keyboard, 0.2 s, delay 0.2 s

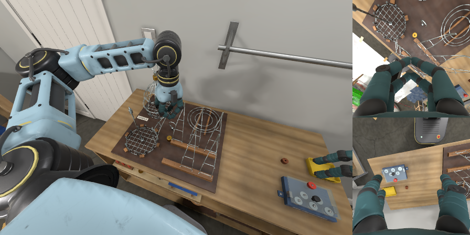R 403 315 75, 0 100 0, -87 0 50, 112, tips 19 -66 131, 19 66 131, -19 66 131, -19 -66 131. L -26 355 320, -3 100 -1, 91 3 42, 0, tips 19 6 130, 19 -7 130, -19 -6 130, -19 5 130. Base. Head 30 50. Camera 663, 0 77 64, 100 0 0

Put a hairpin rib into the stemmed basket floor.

L> a11 r1 w5 e10 l1
